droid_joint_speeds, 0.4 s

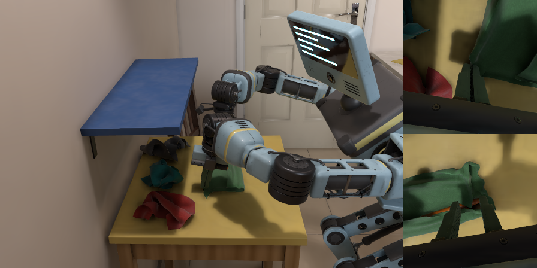R joints 143 21 -88 85 -82 96 -116, 593 -82 59, 6 1 -100, 0 -100 -1, 31. L joints 141 24 -91 83 88 -88 -30, 646 111 31, 22 1 -98, -98 0 -22, 2. Torso joints 177. Base. Camera 561 1156 715, 8 -90 -44, -100 -6 -5

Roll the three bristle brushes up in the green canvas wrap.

[-0.10, -0.01, -0.05, -0.01, -0.09, -0.09, -0.01, 0.69, 0.00, 0.00, 0.00, 0.00, 0.00, 0.00, 0.00, 0.98, 0.000, 0.000, 0.000, 0.000]
